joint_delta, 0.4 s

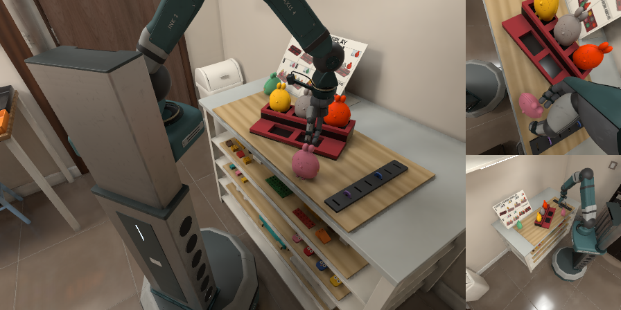R joints 64 32 109 40 -61, 229 -402 949, -60 4 -80, 80 -5 -60, 42, tips 15 18 124, 21 75 126, 4 75 125. Torso joints 681. Base. Camera -439 -507 1440, 67 38 -63, 42 -90 -9

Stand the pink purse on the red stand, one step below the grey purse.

R500534501464500499t500500500i500500500m500501500 B500500500
